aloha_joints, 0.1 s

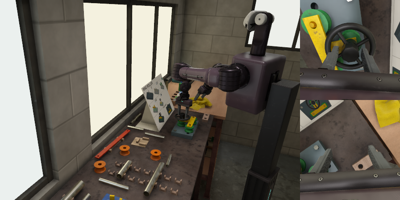R joints 46 61 -55 112 -69 -40 -52, 519 -264 183, 47 -3 -88, -8 -100 -1, 76. L joints 84 -1 -108 65 -72 2 75, 499 -40 117, 0 1 -100, 99 13 0, 48. Torso joints 932. Base. Camera -395 1213 822, 65 -66 -37, -70 -71 4
[1.470, -0.022, -1.887, 1.135, -1.249, 0.036, 1.314, 0.43, 0.799, 1.061, -0.953, 1.955, -1.209, -0.699, -0.914, 0.69, 0.932, 0.000, 0.000, 0.000]

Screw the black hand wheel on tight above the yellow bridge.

[1.460, -0.019, -1.878, 1.138, -1.254, 0.018, 1.766, 0.43, 0.795, 1.061, -0.955, 1.953, -1.202, -0.701, -0.919, 0.69, 0.934, 0.000, 0.000, 0.000]
